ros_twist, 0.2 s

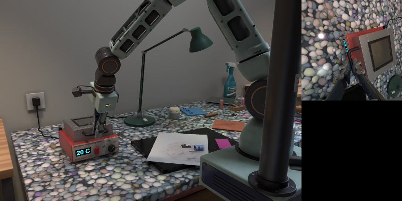R 484 292 863, 42 0 -91, 91 1 42, 9. Base. Camera -356 594 1176, 83 -51 -22, -53 -85 0

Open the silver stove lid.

twist: {linear: {x: 0.022, y: 0.004, z: 0.100}, angular: {x: 0.02, y: -0.10, z: 0.04}}
gripper: {position: 0.006}
cmd_vel: {linear: {x: 0.000, y: 0.000}, angular: {z: 0.00}}
